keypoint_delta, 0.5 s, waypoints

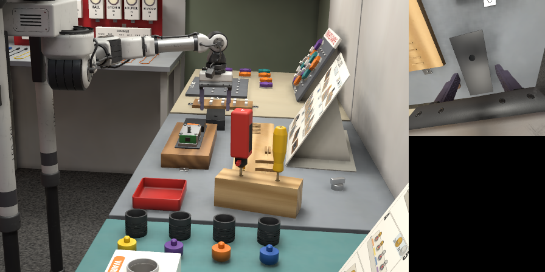R 48 483 1991, 0 100 1, -100 0 3, 77. Base. Camera 1405, 1 28 96, 100 -2 0

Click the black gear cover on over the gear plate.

R504535497 B500500500
